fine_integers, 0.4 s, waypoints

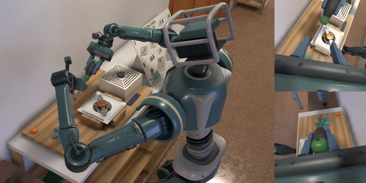R 495 86 268, -7 80 -60, 99 15 8, 31. L 461 206 271, 28 -67 -69, -93 -38 -1, 56. Base. Camera -382 1054 1220, 42 -65 -63, -81 -58 6
49473,8602,26792,-15019,-18171,-8429,3130,46064,20567,27134,21055,-14228,9128,5587,0,0,0

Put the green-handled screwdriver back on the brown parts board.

49800,8498,26449,-14313,-18605,-8936,2489,48660,14102,27196,17913,-16300,10756,5587,-14,5,1
